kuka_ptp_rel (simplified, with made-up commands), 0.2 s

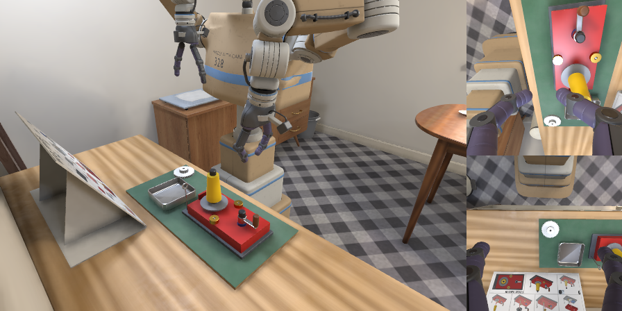R joints 133 -9 -89 89 -84 41 101, 284 3 337, 0 0 -100, 0 100 0, 126, tips 0 -74 146, 0 74 147. L joints 123 55 -120 101 -78 30 -47, 361 359 212, -9 -23 -97, 100 -3 -8, 28, tips 0 22 146, 0 -22 147. Torso joints 503. Base. Camera 802 765 522, -60 -65 -47, -73 68 0

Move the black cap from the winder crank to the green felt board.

R: PTP_REL {A1 -0.17, A2 0.01, A3 -0.02, A4 0.11, A5 0.08, A6 -0.16, A7 0.12}
L: PTP_REL {A1 3.97, A2 -3.27, A3 -3.66, A4 -1.05, A5 -1.69, A6 -2.28, A7 1.02}
SET_torso({t1 1.0})
